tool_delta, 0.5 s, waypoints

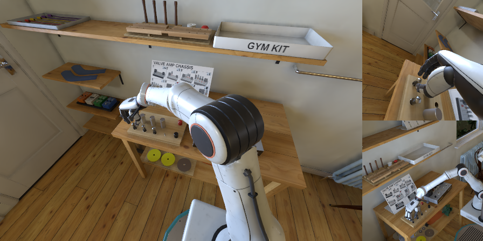R -276 595 538, -9 99 5, -86 -10 51, 27, tips 21 42 176, 34 91 178, 9 91 178, -14 57 94, -30 56 84. Base. Head 19 47. Camera 680, 0 73 68, 100 0 0

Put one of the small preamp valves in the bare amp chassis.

R500499517500500500487t500506500i500491500m500493500r500500501l500500500 B500500500 E500500
